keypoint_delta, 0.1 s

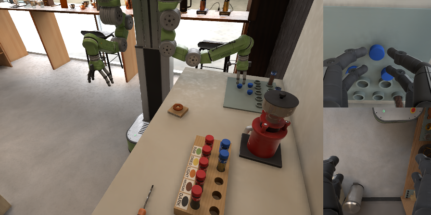R -411 602 1085, 0 100 0, 94 0 -35, 126, tips 18 -74 147, 18 74 147, -18 74 147, -18 -74 147. L 500 651 1116, 11 99 -3, 33 0 94, 33, tips 19 24 147, 18 -25 147, -18 -25 147, -18 24 147. Base. Camera 711, -2 61 79, 100 3 0

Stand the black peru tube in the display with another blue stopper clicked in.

R500500500500500500500500500 L500508500498500494502500505t500495500i500505500m500506500r500495500 B500500500
